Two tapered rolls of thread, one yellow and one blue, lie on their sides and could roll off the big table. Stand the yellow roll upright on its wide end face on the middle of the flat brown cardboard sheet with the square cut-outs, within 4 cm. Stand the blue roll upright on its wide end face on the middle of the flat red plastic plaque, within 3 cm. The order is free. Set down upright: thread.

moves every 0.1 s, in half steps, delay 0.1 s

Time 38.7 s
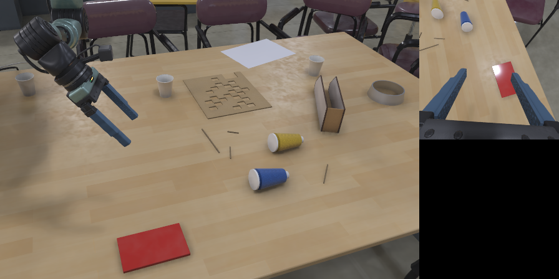C537 R462623419559581503498505400080e415591490

hold
R513500506
R535502515
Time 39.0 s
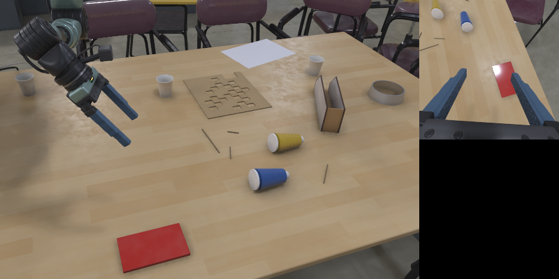C537 R462623419559581503498505400080e415591490

R561506525500496498500
R583508535499492496500
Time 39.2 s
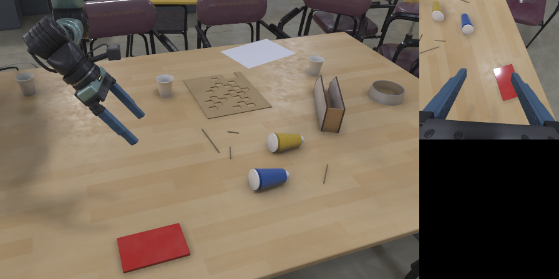C537 R465623421559581503498505400080e415591491

R596508543499490494500
R600508545497488494500
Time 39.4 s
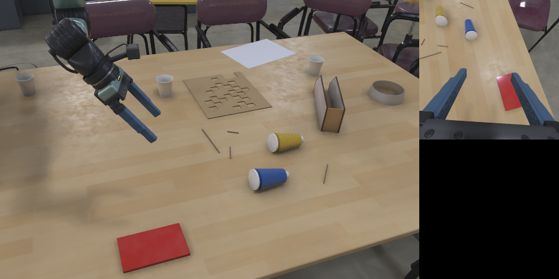C537 R474624424560580504501505400080e416591492

R602508544497486494500
R600508543499486492500
